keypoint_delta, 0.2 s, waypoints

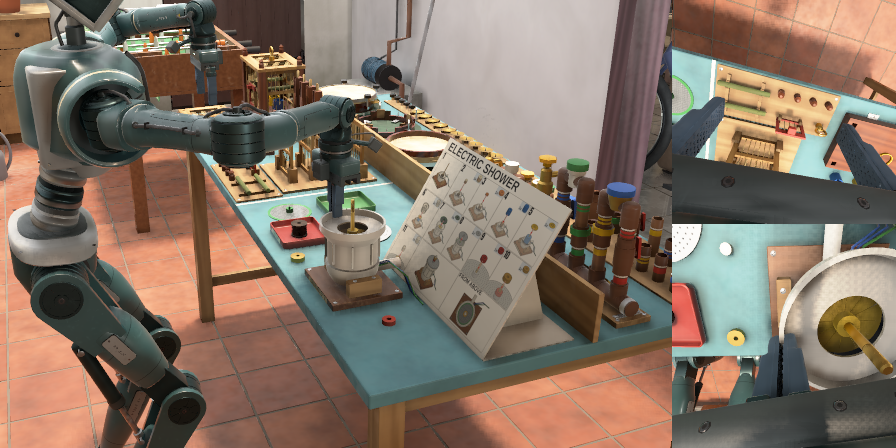R -3 644 1522, 0 100 0, 54 1 -84, 2. L -336 538 2042, 0 100 0, -39 0 92, 110. Base. Camera 791, 0 41 91, 100 0 0

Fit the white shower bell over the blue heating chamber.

R523501508509500499491500501 L500500500 B500500500
